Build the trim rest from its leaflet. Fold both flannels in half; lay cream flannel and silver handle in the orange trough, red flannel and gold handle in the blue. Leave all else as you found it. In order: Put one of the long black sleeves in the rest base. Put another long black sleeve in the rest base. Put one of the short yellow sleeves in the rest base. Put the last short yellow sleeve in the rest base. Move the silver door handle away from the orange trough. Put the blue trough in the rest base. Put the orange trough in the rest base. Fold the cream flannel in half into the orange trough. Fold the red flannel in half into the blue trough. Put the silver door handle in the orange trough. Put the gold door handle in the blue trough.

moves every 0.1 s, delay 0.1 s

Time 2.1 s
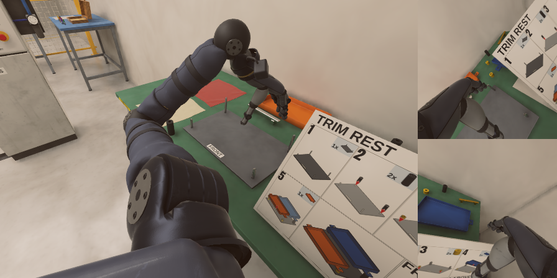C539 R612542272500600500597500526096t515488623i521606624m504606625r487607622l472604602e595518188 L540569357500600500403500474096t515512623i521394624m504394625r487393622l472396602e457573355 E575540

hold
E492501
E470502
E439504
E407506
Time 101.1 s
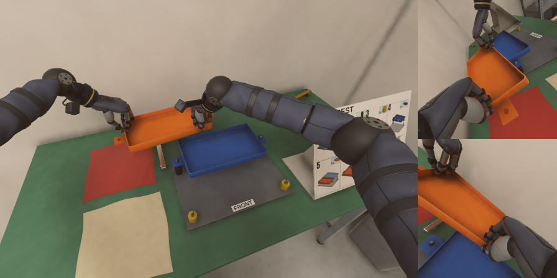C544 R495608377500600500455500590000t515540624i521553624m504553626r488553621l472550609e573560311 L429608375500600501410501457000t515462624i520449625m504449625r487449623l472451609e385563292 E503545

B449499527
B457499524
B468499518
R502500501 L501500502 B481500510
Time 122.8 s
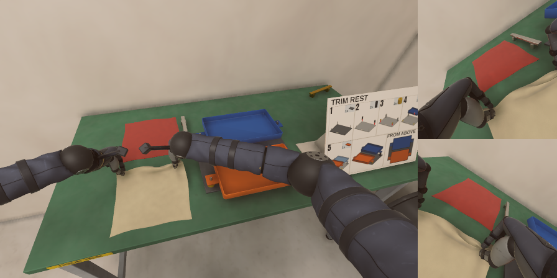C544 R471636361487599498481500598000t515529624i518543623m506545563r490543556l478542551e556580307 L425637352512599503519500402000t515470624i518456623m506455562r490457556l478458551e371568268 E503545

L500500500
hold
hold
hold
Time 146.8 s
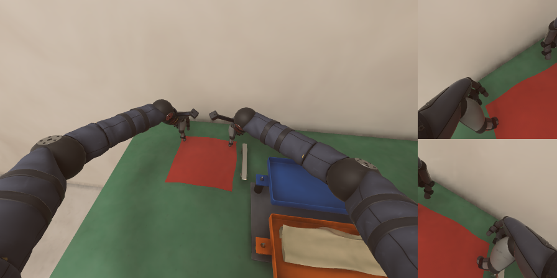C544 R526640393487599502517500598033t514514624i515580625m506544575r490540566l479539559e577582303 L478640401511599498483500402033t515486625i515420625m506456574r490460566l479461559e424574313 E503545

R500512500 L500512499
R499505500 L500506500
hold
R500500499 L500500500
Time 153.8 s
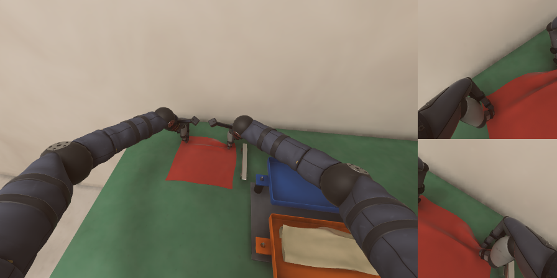C544 R525646392487599502517500599001t515528624i518543623m506545563r490543556l478542551e575585303 L478646401511599498483500402000t514468624i518459622m506456564r490459558l479459552e427577312 E503545

R499490498t501512498i501495498 L500489498t503483495r500499499l500499499
R499490497t501510498i501496498 L500490498r499499499
Rt501510498 L500495499r499499499
Rm500500501l500500501 Li502507496
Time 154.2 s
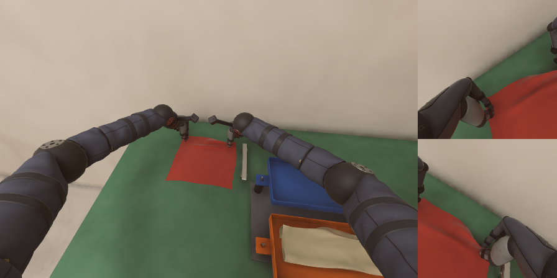C544 R525642392487599502517500599000t515529625i518544623m506545563r490543556l478542551e576584303 L478642400511599498483500402000t514467624i518459622m506455563r490458556l478458551e424576312 E503545

hold
R500500500 Lt502491497i500502499m500499498r500499498l500499499
Lt501499499i499496501m500499499r500499499l500500499
Rt501514496i501493497r500500501 Li500496501m500500502r500500502l501501501
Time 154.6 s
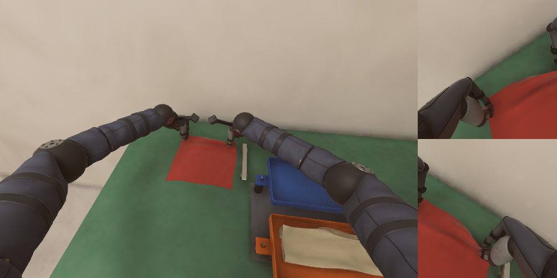C544 R525642392487599502517500599001t515529625i518543623m506545564r490543556l478542551e576584302 L478642400511599498483500402000t514466624i518456623m506455562r490457555l478458550e424576312 E503545

Rt501517495i501490495 Lm500501504r500501504l501502503
Ri501490495m500500499r500500499 Lt501497499i501500500m500501505r500501504l501501504
Rt501517495r500500499l500500499 Lt501491498i501507497
Lt502486496i502513495m500500501r500500499l501500500
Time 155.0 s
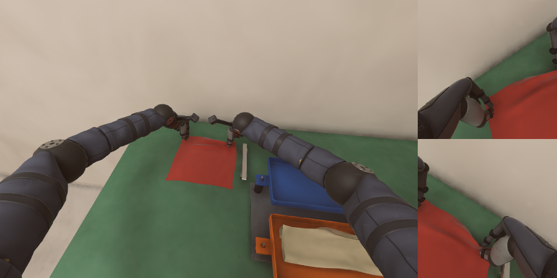C544 R525642392487599502517500599000t515530625i519544623m506545563r490543556l478542552e576584303 L478642400511599498483500402000t514465623i518453624m506456566r490458559l478459553e424576312 E503545

Lt502489497i501511496m500500497r500499498l500499498
Lt501499500i501502500r500499497
L500499500t501502500i500497500m500500498r500500499l500500499
R500501500 L500496501t501510501i499485503m500501503r500500502l501501502
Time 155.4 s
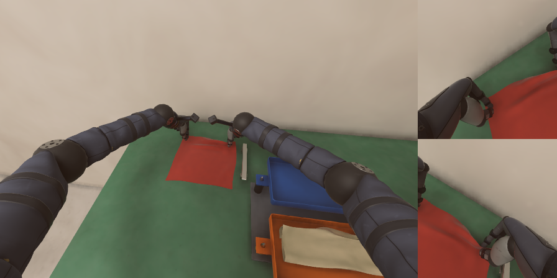C544 R525642392487599502517500599000t515530625i519544623m506545563r490543556l478542551e576584303 L478642400511599498483500402000t514465623i518455624m506456564r490457557l478458552e424576312 E503545

R500502501 L499494502t501519501i498469503m500502507r500502506l500501504
R500502501 L499494502t501522501i498467502m500501509r500501504l501502506
R500502501 L499494501i498474499r500502506l500501503
R500502501 L500495501500500499500i499487498m500500502r500501505l500500502
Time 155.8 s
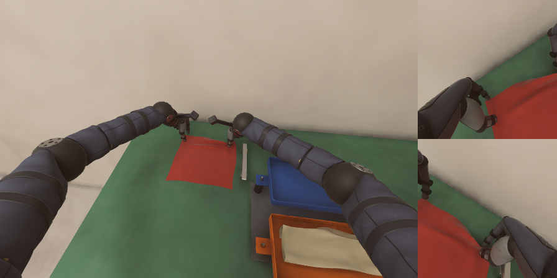C544 R525643392487599502517500598000t515530625i519544623m506545563r490543556l478542551e576584303 L478640401511599498483500402028t515484625i516426627m506457571r490459562l479460557e424575312 E503545

L500496501m500499502r500501503l500500502
Lr500500502
hold
Lt500499500
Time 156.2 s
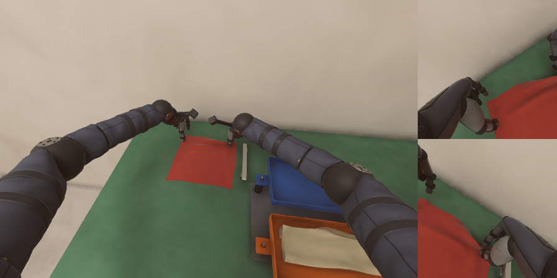C544 R525644392487599502517500599000t515530625i519544623m506545563r490543556l478542551e576585303 L478639401512599498483500402038t515489624i515417626m506456574r490460566l478461559e424574313 E503545

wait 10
L500508500
L500515501
L500516501499500500500
L500511501
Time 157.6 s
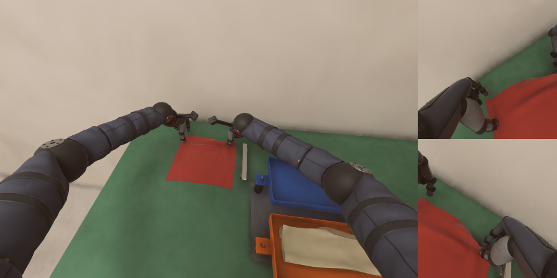C544 R525644392487599502517500599000t515530625i519544623m506545563r490543556l478542551e576585303 L478642401512599498483500402037t515489624i515417626m506456574r490460566l478461559e425576312 E503545

L500506500
hold
hold
hold
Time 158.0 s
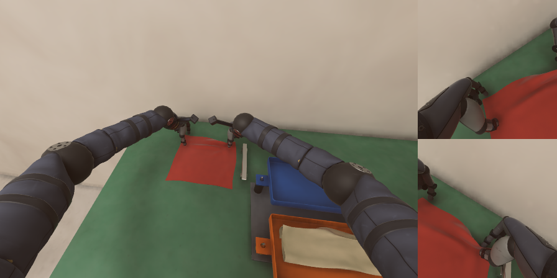C544 R525644392487599502517500599000t515530625i519544623m506545563r490543556l478542551e576585303 L478645402512599497483499402037t515489624i515417626m506456574r490460566l478461559e427578312 E503545

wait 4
L500501500
hold
L501502500
hold
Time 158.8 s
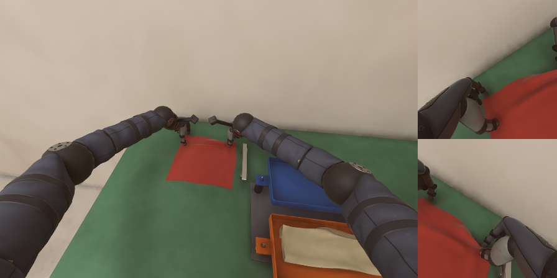C544 R525644392487599502517500599000t515530625i519544623m506545563r490543556l478542551e576585303 L478646402512599497483499402037t515489624i515417626m506456574r490460566l478461559e427578312 E503545

L500501499
L500501499
L500502500
hold
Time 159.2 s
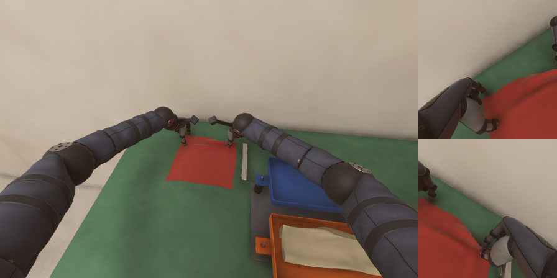C544 R525644392487599502517500599000t515530625i519544623m506545563r490543556l478542551e576585303 L478646402512599497483500402037t515488624i515417626m506456574r490460566l478461559e427578312 E503545

hold
L500502500
L500503500
hold
hold
Lt500495500i500505500
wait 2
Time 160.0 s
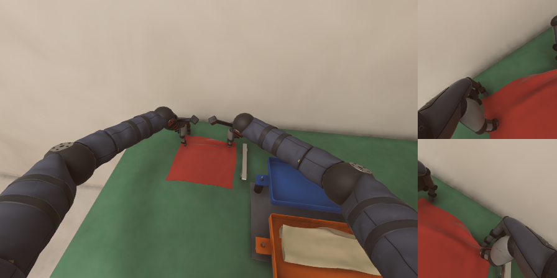C544 R525644392487599502517500599000t515530625i519544623m506545563r490543556l478542551e576585303 L478646402512599497483499402036t515489624i515418626m506456574r490460566l478461559e428578313 E503545

Li500505500
Li500505500
Lt501500500i500505500
Li500506500
hold
Lt500499500i500506500
Lt500499500i500507500
L500504498i500507499
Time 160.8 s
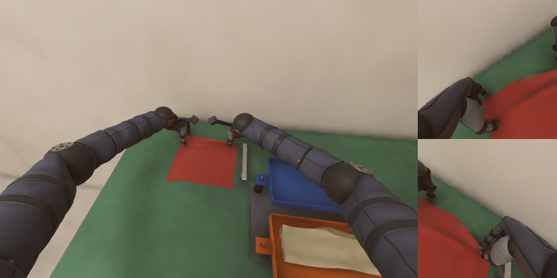C544 R525644392487599502517500599000t515530625i519544623m506545563r490543556l478542551e576585303 L478646402512599498483500402034t515490624i515424626m506456574r490460566l478461559e428578312 E503545

Li500509499
hold
Li500506500
L500504500i500505500
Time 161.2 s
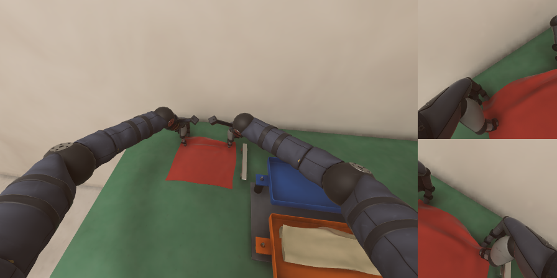C544 R525643393487599502517500599000t515530625i519544623m506545563r490543556l478542551e576585303 L478646402512599498483500402029t514488624i515432625m507456574r490460566l478461559e428578313 E503545

Li501506500
Li501506500
Li501507500
L500504498i501508499
L500503498i501509499
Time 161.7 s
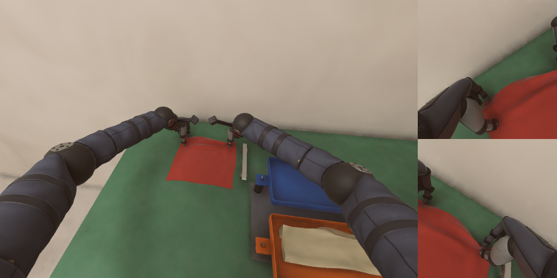C544 R525644392487599502517500599000t515530625i519544623m506545563r490543556l478542551e576585303 L479646402513599498483500401029t515489624i515434627m507456574r490460566l478461559e428578312 E503545

L500504498499500501500i501510499
L499503498i501508499
Li501509499
Li501509499
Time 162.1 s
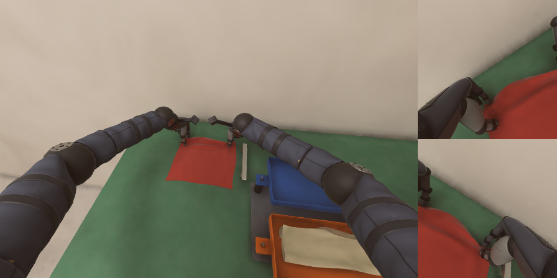C544 R525644392487599502517500599000t515530625i519544623m506545563r490543556l478542551e576585303 L478646402512599498483500401025t515488624i516441626m507456574r490460566l478461559e428578312 E503545

L500504499i501508499
Li501509498
Lt500495500i501506498
Lt501490499i502508497m500500499r500500498
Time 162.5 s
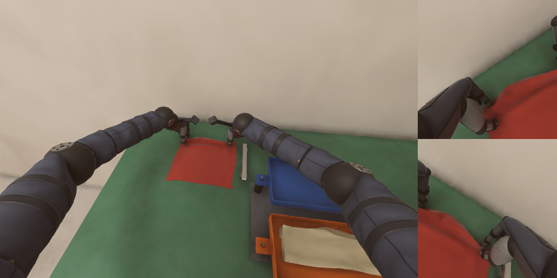C544 R525644392487599502517500599000t515530625i519544623m506545563r490543556l478542551e576585303 L479646402512599498483500401021t515488624i517449625m507456574r490460566l478461559e428578313 E503545

Lt501484499i502510496m500500497r500500497l501500497
Lt501484499i501508497
Lm500500497r500500497
Lt501486498m500500497r500500497l501500498
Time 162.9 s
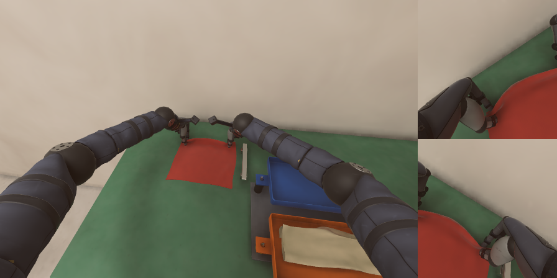C544 R525643393487599502517500599000t515530625i519544623m506545563r490543556l478542551e576585303 L479646402512599497483499402007t515481624i519462620m507456572r490460564l479461557e428578313 E503545

Lt501487498i500501500m500500497l500500498
Lm500500497r500500497l500500498
R500501501 Lt500489498m500500497r500500497l500500498
Lt500488498m500500497l500499498
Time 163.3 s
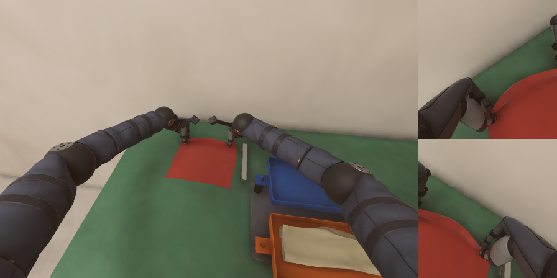C544 R525643393487599502517500599000t515530625i519544623m506545563r490543556l478542551e576585303 L479646402512599497483499402004t515478624i519462621m507456568r490460560l479461554e428578313 E503545

Lm500500497r500499497l500499498
Lm500500497
Ll500499499
Lm500499498r500499499l500499499
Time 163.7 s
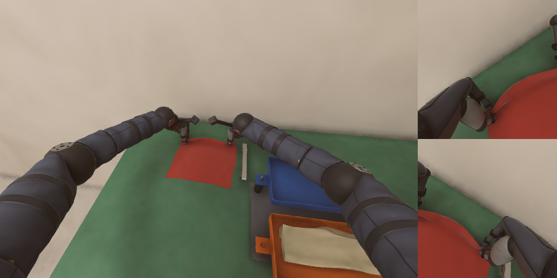C544 R525643393487599502517500599000t515530625i519544623m506545563r490543556l478542551e576585303 L479646402512599497483499401004t515478624i519462621m507456564r490459557l478459552e428578313 E503545

hold
Lr499499499l500499499
Lr499499499
Lr499498499
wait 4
L500502501t501486497i501503498
Lt501481496i501507496
hold
L499501501t501481496i501508496
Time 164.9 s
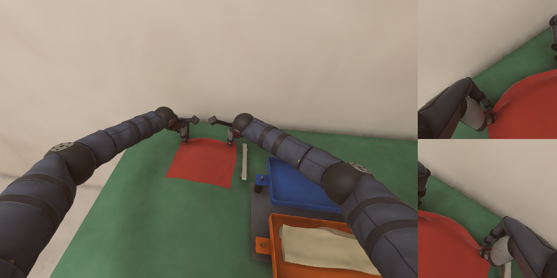C544 R525644393487599502517500599000t515530625i519544623m506545563r490543556l478542551e576585303 L479646402512599497483499401004t515477624i519462621m507455563r490457556l478458551e428578313 E503545

L499500500
L499498500
Lt502483495
hold
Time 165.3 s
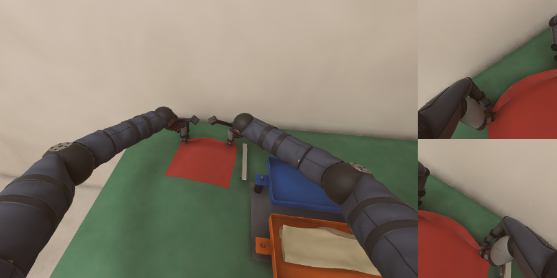C544 R525644392487599502517500599000t515530625i519544623m506545563r490543556l478542551e576585303 L478646401512599497483499401002t515474624i519460622m507455563r490457556l478458551e427578312 E503545

hold
hold
hold
R499495498 L501494498
R499490496 L501488496
